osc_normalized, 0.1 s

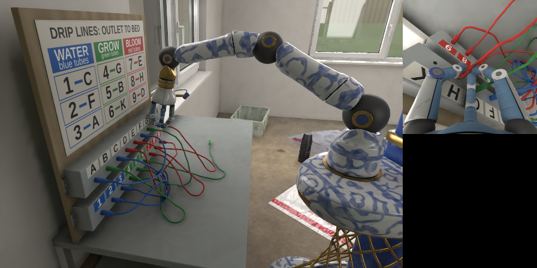R 616 -346 168, 18 -7 -98, 16 99 -4, 7, tips 0 -16 147, 8 7 145, -5 7 143. Base. Camera 632 582 529, -17 -90 -40, -98 18 0

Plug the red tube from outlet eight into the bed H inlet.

[0.014, 0.000, -0.002, -0.015, -0.052, -0.001, 0.90, 0.000, 0.013, -0.012, -0.017, -0.012, -0.018, 0.014, -0.012, -0.013, -0.002, 0.001, -0.001]
